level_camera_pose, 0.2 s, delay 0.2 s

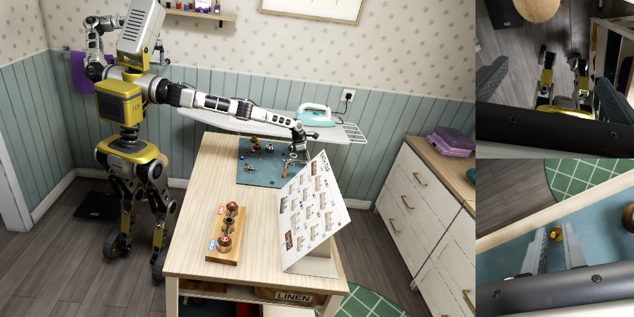R 451 796 1309, 47 87 -11, -24 0 -97, 19. L -426 494 1718, 0 100 0, 93 0 -37, 110. Base. Camera 852, 6 53 84, 99 -11 0
R613699577547587489476500403019 L393624680500600500593500463110 B500500500

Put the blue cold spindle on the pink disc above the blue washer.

R613701577547587489476500403019
